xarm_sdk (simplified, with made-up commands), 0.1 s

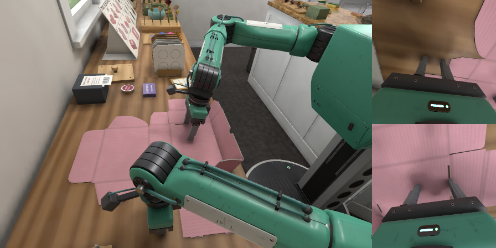R 624 -69 816, 18 0 -98, 0 -100 0, 75. L 743 236 812, 0 1 -100, -1 -100 -1, 35. Base. Camera 740 443 1310, -15 -73 -67, -99 16 5
right.set_servo_cartesian([623.9, -68.6, 816.3, 180.0, -10.7, -0.1])
right.set_gripper_position(577)
left.set_servo_cartesian([742.5, 235.5, 812.2, -179.5, 0.0, -0.5])
left.set_gripper_position(267)
base.move(0.0, 0.0, 0.0)

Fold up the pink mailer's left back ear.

right.set_servo_cartesian([621.5, -69.8, 803.6, 179.9, -9.7, 0.0])
right.set_gripper_position(580)
left.set_servo_cartesian([747.5, 223.2, 809.5, -178.9, 0.1, -1.5])
left.set_gripper_position(270)
